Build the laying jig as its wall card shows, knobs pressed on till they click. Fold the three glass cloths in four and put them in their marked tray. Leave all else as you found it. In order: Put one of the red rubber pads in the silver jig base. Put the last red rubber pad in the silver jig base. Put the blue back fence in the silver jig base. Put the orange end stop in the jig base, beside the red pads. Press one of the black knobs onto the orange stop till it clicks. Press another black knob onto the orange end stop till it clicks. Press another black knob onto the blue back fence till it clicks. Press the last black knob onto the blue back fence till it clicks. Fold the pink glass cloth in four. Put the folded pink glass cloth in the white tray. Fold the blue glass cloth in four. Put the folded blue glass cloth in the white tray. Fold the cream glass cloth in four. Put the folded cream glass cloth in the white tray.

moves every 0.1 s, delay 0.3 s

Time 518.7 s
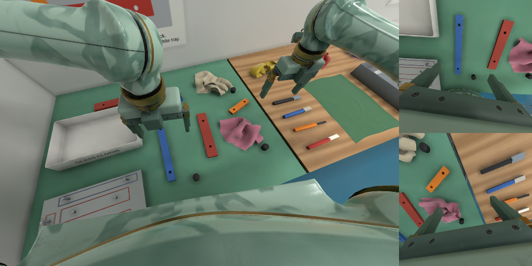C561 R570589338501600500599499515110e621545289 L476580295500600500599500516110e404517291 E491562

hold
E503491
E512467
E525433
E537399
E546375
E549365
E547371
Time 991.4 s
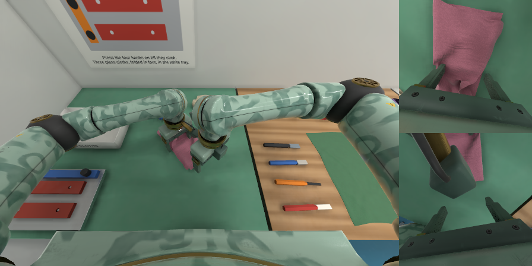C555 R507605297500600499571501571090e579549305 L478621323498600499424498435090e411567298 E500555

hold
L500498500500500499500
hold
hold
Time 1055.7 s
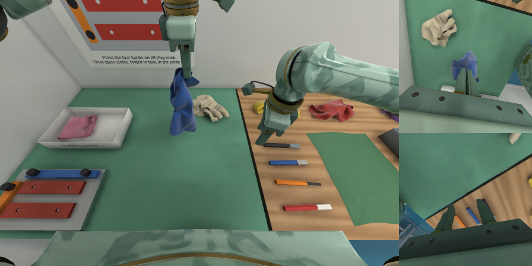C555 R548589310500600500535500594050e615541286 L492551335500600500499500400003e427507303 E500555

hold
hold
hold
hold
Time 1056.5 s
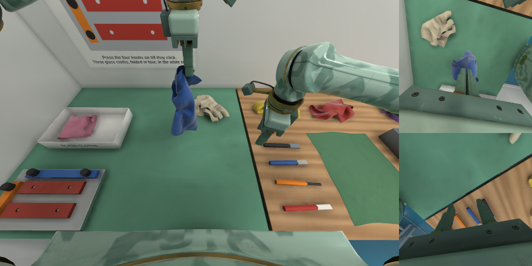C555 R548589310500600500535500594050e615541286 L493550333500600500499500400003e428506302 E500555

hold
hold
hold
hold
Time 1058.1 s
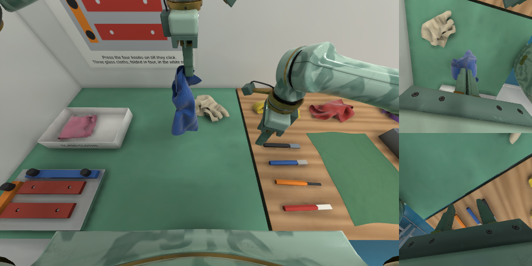C555 R548589310500600500535500594050e615541286 L493550333500600500499500400003e428506302 E500555

R481480509505502513500 L498503503499506497500
R481479509505502513500 L498502503499506496500
R481479509505502513500 L497503503499507496500
R480478509505502513500 L497502503500507496500
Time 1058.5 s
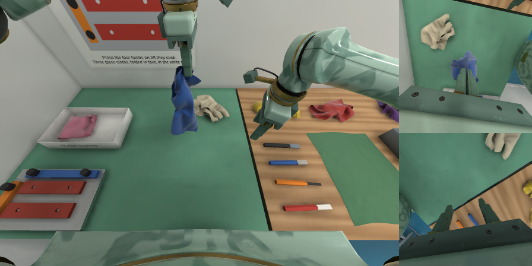C555 R542582314487599506537499593059e615541285 L492551335504600499492499400003e426508303 E500555

R480479509505502513500 L498503503500506497500
R480479509506502512500 L498502503499506497500
R481479509505502511500 L498502503499507497500
R480480509505502511500e493506505 L498503502499507496500
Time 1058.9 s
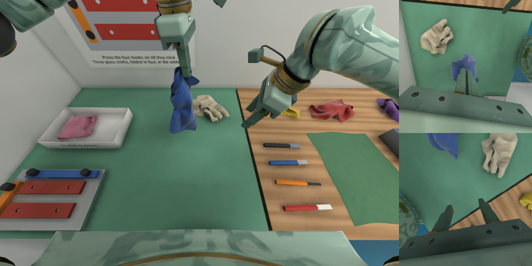C555 R534573318469594513539500592059e616541285 L491552336509600497482499402003e424512304 E500555

R480480509505502511500 L498503502499507496500
R480481509505502510500 L497503503499506496500
R480481509505502510500 L497502503500506497500
R479480509505501510500 L498502503500506497500
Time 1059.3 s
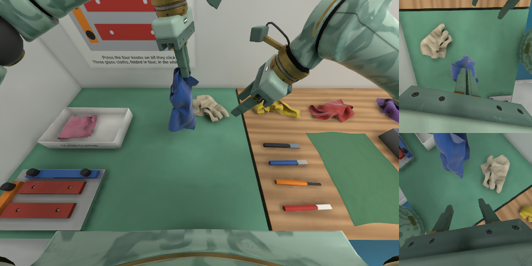C555 R526565322455587521542500591059e614543287 L490554337514599494473499404003e422516305 E500555

R480480509505501510500 L498502503499507496500
R480480509505502510500 L498503503499507496500
R480480509505502510500 L498503503499507497500
R480480509505502510500 L498502503499506497500
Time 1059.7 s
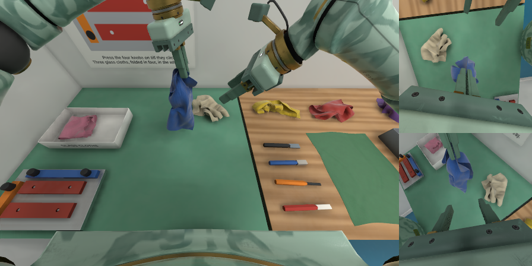C555 R517557326444578527544500590059e610544290 L489555339518598492464499407003e421520305 E500555

R485485507504502508500 L498501502500505497500
R489489505503501506500 L498501501500504498500
R494493502
hold
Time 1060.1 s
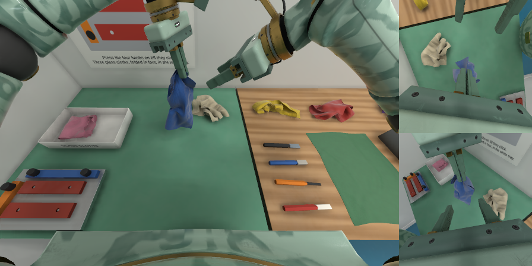C555 R509549330435568534546500589059e606546293 L489556341522597488455500411003e420523306 E500555

hold
hold
hold
hold
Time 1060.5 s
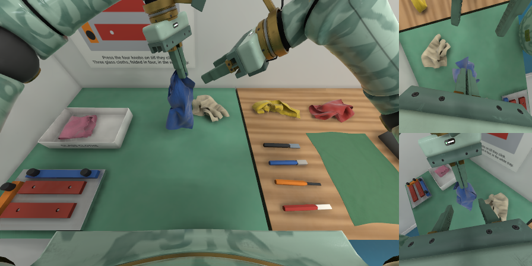C555 R507547331433565536547500588059e604546294 L488556341523597488453500412003e420524306 E500555

hold
hold
hold
hold
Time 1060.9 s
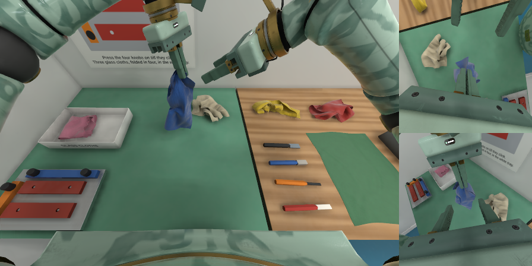C555 R507547331433565536547500588059e605546294 L488556341523597488453500412003e420524306 E500555

hold
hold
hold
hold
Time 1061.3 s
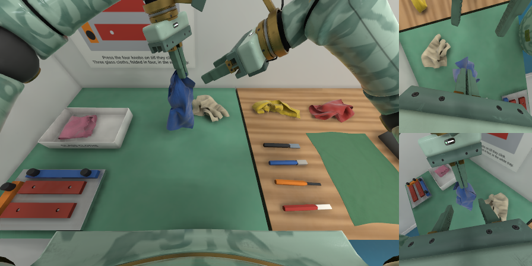C555 R507547331433565536547500588059e605546294 L488556341523597488453500412003e420524306 E500555

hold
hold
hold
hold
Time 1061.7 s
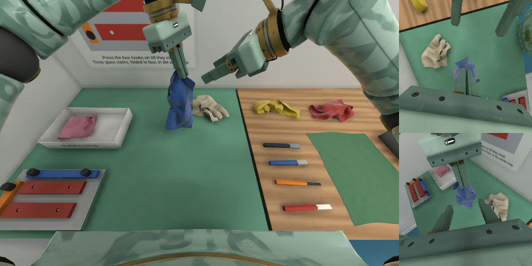C555 R507547331433565536547500588059e605546294 L488556341523597488453500412003e420524306 E500555

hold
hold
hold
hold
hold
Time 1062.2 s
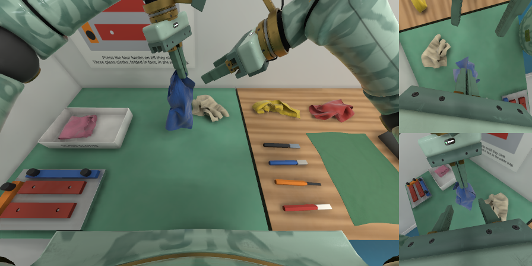C555 R507547331433565536547500588059e605546294 L488556341523597488453500412003e420524306 E500555

R498501501500500501474
R496504503
R495507504
R494509505
